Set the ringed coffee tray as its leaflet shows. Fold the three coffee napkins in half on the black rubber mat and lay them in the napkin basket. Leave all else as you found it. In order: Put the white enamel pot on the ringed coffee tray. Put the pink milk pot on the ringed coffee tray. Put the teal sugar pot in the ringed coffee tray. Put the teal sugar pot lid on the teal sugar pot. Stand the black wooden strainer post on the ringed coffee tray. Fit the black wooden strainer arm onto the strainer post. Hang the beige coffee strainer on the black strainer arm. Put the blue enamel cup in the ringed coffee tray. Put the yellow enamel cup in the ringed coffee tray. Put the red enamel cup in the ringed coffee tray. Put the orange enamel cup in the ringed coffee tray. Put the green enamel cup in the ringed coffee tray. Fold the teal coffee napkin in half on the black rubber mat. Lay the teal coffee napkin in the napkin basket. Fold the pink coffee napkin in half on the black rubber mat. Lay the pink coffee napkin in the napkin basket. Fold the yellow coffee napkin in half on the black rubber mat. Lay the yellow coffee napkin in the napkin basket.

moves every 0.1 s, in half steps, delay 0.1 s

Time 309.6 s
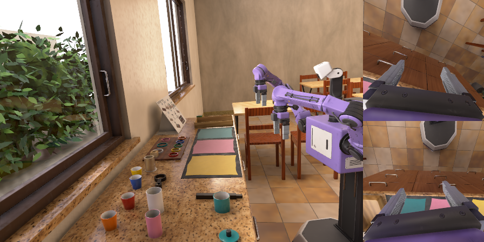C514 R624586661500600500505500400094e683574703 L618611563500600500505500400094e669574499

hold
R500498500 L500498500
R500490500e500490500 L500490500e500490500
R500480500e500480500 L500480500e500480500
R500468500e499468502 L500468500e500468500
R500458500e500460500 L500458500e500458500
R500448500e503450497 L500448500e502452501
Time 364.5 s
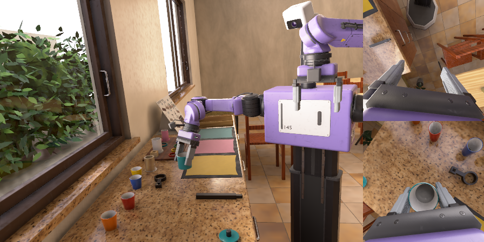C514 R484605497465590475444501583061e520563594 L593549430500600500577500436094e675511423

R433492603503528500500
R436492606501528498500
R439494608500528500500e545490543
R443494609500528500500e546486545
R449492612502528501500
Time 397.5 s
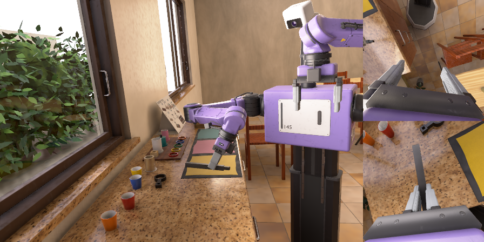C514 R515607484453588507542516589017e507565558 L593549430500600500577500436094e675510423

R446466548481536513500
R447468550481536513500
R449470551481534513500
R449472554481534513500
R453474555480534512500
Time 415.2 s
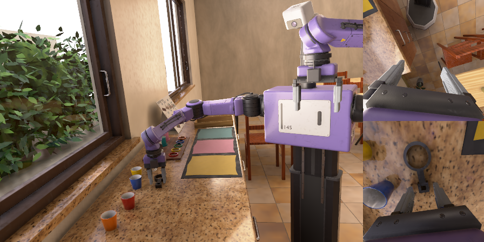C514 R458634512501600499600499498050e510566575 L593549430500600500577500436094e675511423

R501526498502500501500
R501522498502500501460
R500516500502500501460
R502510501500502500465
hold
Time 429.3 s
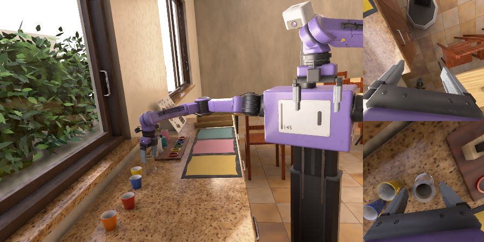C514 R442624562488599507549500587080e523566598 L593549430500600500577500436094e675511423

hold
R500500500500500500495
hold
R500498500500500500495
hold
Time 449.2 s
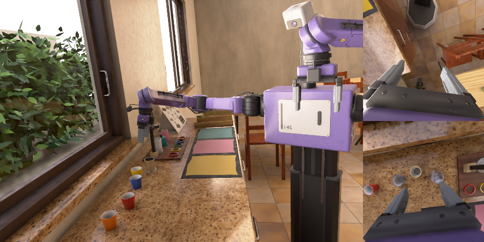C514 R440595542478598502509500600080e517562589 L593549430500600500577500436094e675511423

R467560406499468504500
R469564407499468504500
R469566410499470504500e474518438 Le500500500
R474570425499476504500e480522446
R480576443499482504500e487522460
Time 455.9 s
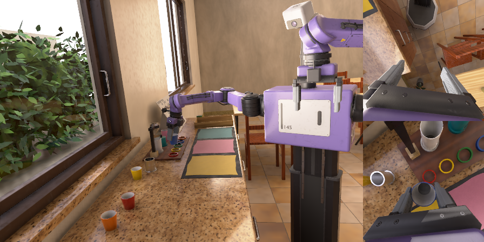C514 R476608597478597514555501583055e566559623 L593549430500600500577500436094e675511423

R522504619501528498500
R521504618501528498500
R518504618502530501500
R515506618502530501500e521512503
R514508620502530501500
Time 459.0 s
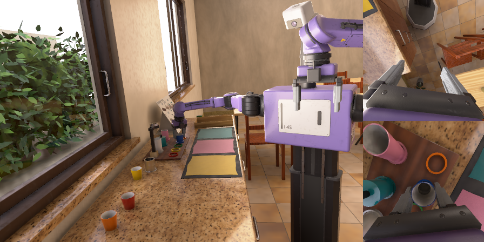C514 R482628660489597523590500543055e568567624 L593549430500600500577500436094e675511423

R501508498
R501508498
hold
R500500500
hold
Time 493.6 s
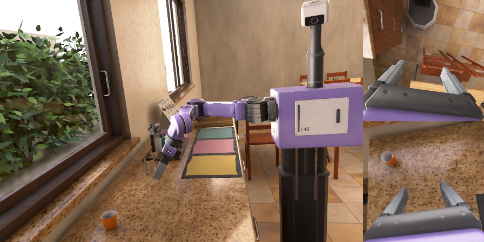C514 R460607474450587503506499600082e509562552 L646549420500600500598500483094e721511455

R407504434499468502500
R407504436499468502500
R407504436499468502500
R408504435499470502500
R407506434499470502500
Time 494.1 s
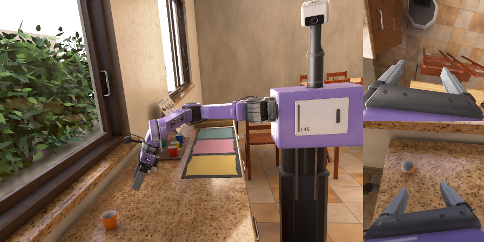C514 R439609459452587491481499598082e503563537 L646549420500600500598500483094e721511455

R408506435497470503500
R413514439497470503500
R428532449497474503500
R446550462499482502500
R470560480499490502500
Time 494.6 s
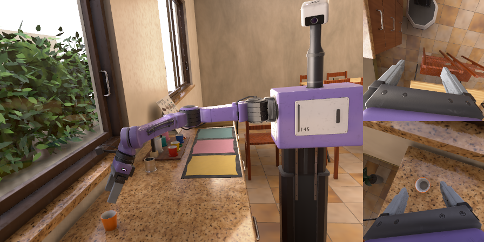C514 R420613446455587480460500592082e501564517 L646549420500600500598500483094e721511455

R487560491
R496554499
R499544502
R499530502
R500520500
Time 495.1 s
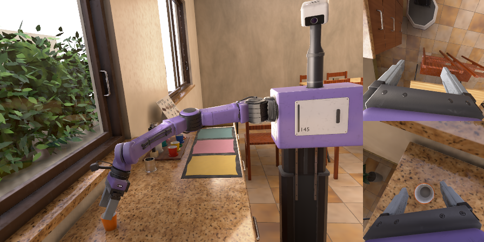C514 R417625444455587479458500591082e502566514 L646549420500600500599500483094e721511455

R501510498
hold
hold
hold
R500508500502498501500
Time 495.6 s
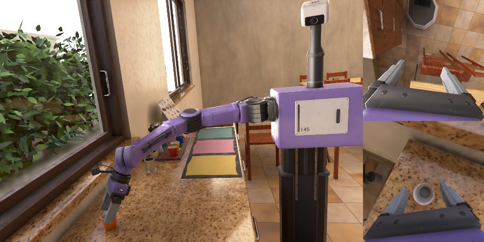C514 R417627444455587479458500591082e502566513 L646549420500600500599500483094e721511455

R500518500
R501522498
R501518498
hold
R500504500
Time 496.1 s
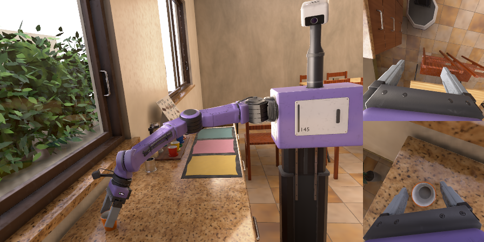C514 R418631443455587479457499590082e502567512 L646549420500600500599500483094e721511455

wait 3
R502500501500500500496
hold
hold
R500498500
hold
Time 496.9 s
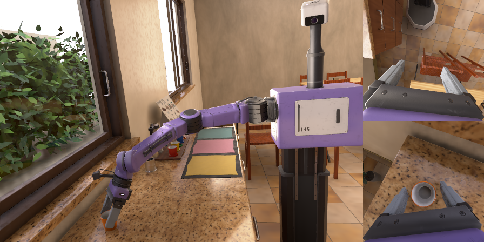C514 R418631444455587479457499590082e502567512 L646549420500600500599500483094e721511455

hold
R500500500500500500496
hold
R500500500500500500496
hold
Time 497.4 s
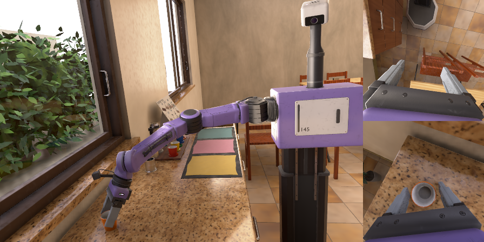C514 R418631444455587479457499590070e502567512 L646549420500600500599500483094e721511455

R500500500500500500496
hold
R500498500500500500496
hold
R502498501500500500496
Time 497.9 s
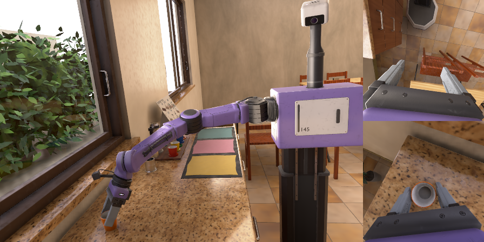C514 R418631444455587479457499590062e502567512 L646549420500600500599500483094e721511455

hold
R500500500499500502496
R500500500
R500500500500500500496
hold
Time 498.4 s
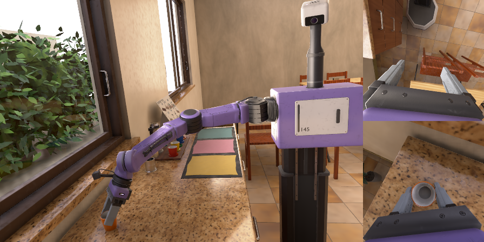C514 R418631444454586478457500590054e502567513 L646549420500600500599500483094e721511455

R500500500500500500496
hold
hold
R500490500
R500478500
R500454500
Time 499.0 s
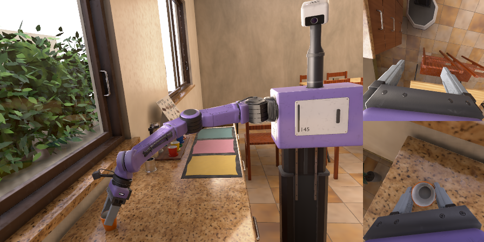C514 R417630444454586479457499590054e502566513 L646549420500600500599500483094e721511455

R503432500
R508408499
R521398497500504500500
R548410496500510500500
R576430494501516498500
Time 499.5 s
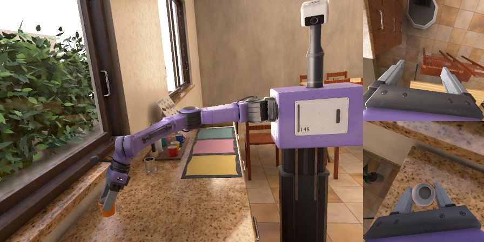C514 R420613443454586479458500591054e501563518 L646549420500600500599500483094e721511455

R597458491501520498500
R610478489501520498505
R615492488501522498500
R617496489501522498500
R617498489501522498500
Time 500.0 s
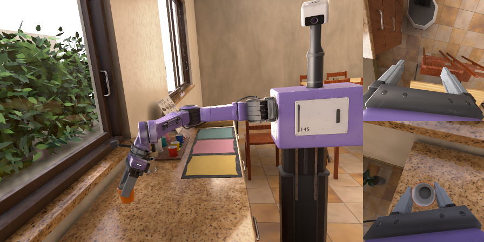C514 R443605441451586486472500596053e502563527 L646549420500600500599500483094e721511455

R615498488500522497500
R617498489500524497500
R617498489501524498500
R618498488501522498500
R615498488501522498500
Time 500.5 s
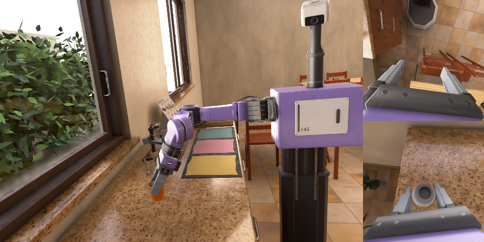C514 R469604439450586495490500599053e501563525 L646549420500600500599500483094e721511455

R608498490501520498500
R597498491501520498500
R583500492501516498500e500500463 Le500500500
R566500493501514498500
R548502496
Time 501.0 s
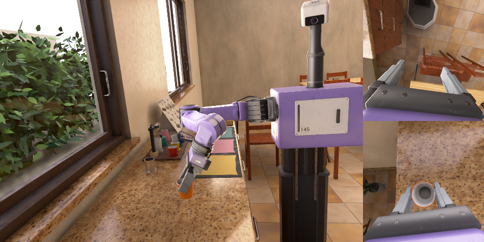C514 R489603437450586501503501600053e501562519 L646549420500600500599500483094e721511455

R531500498500506500500
hold
hold
R503500500
hold
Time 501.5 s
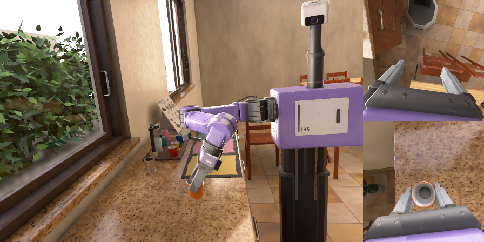C514 R496603436450587504508500600053e501562515 L646549420500600500598500483094e721511455

hold
hold
B496500500
B488500500
B478500500
B470500501
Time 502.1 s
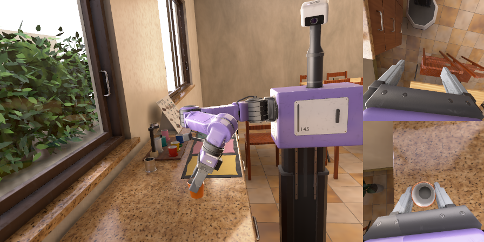C514 R497604440450587504508500600053e502562520 L647549424500600500599500483094e722511460

B462500501
R500496506 B454500500
B448500500
B442500500
B437500501
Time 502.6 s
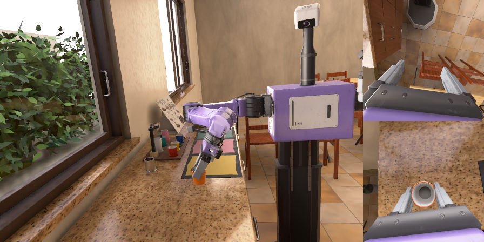C514 R501604466450587504508500600053e507562545 L651549450500600500599500483094e726511485

B434500501
B432500501
B430500500
B429500500
B431500500
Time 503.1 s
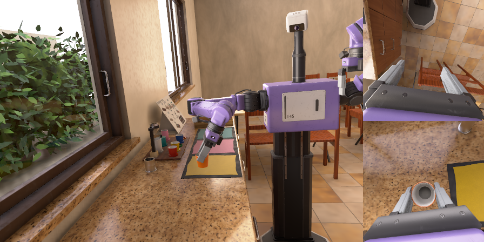C514 R508603503450587504508500600053e513562581 L658549487500600500599500483094e733511522

B433500501
B436500501
B441500501
B446500500
B452500500
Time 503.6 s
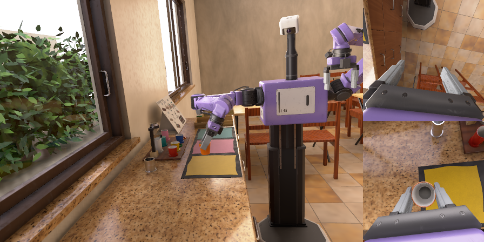C514 R513603533450587503507500600053e518562608 L664549518500600499599500483094e738511549

B460500500
B468500500
B476500500
B484500500
hold
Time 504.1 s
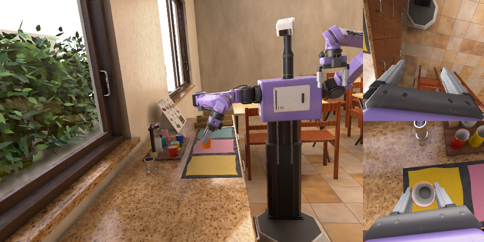C514 R516603551450587503507500600053e521562629 L667549536500600499599500483094e741511570

B499500495
B500500485
B500500473
B500500461
R498498506 B500500451
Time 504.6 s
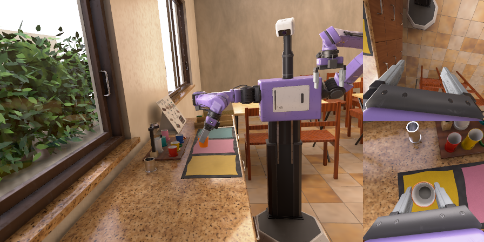C514 R512603559450587507513500599053e521562636 L661549535500600500598500478094e738511568

R498500506 L497498503 B500500442
L497500500 B500500435
B500500429
B500500425
R500498503 B500500422
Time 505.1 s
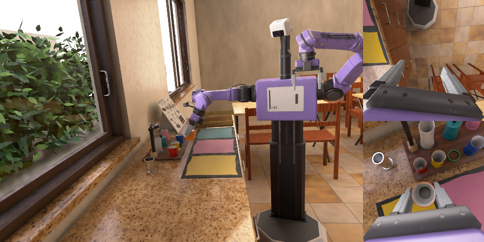C514 R495603601454587519539500592053e525562674 L633549539500600500588500453094e714511548

B500500421
B500500422
L500500500 B500500425
B500500430
B500500436
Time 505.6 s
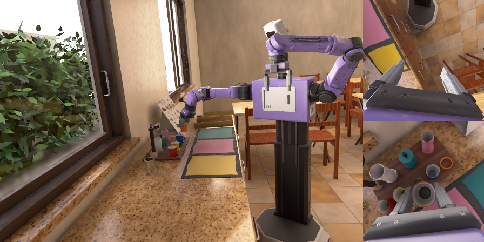C514 R490603649461587531563500578053e540562711 L604549550500600500571500430094e685511536

B500500444
R501500498 B500500453
B500500463
R501498496 L503500497 B500500474
B500500486
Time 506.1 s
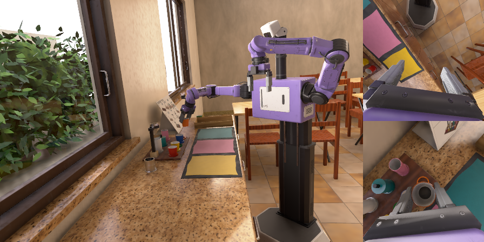C514 R494604677467587537575500566053e553562729 L590549560500600500559500419094e668511533

R500498494 L504500495
hold
hold
hold
hold
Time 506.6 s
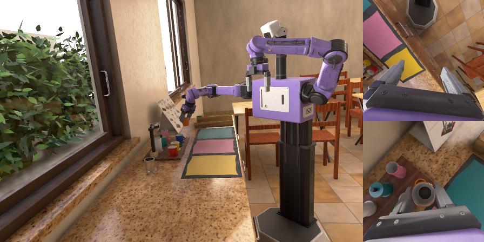C514 R494603677467587538576500566053e553562730 L590549560500600500558500419094e667511533

R495504503500502500500
R489510504500504500500
R475524508500508500500
R464534511500510500500
R459546515500512500500
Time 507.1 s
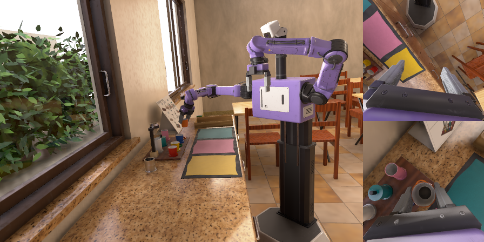C514 R490607678469587539578500562053e551562728 L590549560500600500558500419094e667511533

R463556513502512501500
R475558508
R487554502
R497546500
R500536500
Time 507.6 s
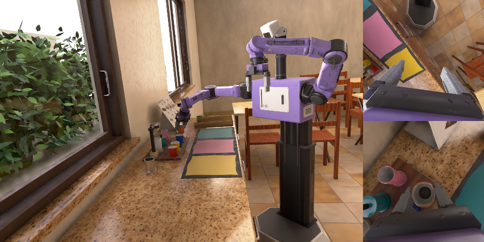C514 R484619680471586542582500558053e549564725 L590549560500600500558500419094e667511533

R500526500
R500516500
hold
R501502498500502500500
hold
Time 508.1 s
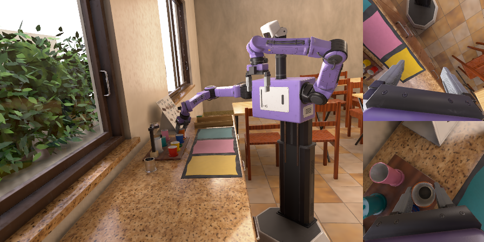C514 R484623680471586541582500558053e549565725 L590549560500600500558500419094e667511533

hold
hold
hold
hold
R502498501
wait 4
R500504500498500499500
R500508500
R500512500
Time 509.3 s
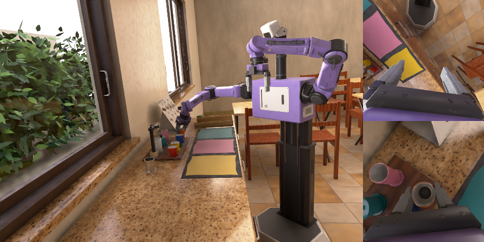C514 R485624680472587541582500557053e549565725 L590549560500600500558500419094e667511533

R500510500
R500510500
R500508500
R500510500
R501508498
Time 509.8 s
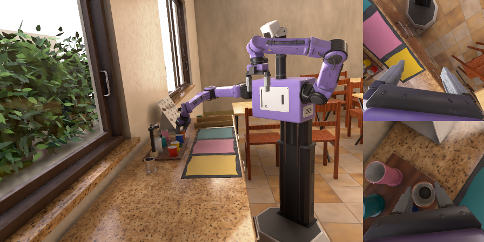C514 R484626680472587541582500557053e549565725 L590549560500600500558500419094e667511533

R501510498
R500508500
R500510500
R500508500
R502510501
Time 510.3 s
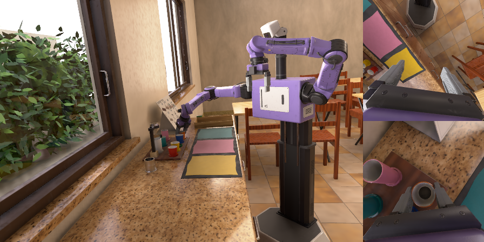C514 R485628680472587541582500557053e549565724 L590549560500600500558500419094e667511533

R500500500
hold
R499500502
hold
hold
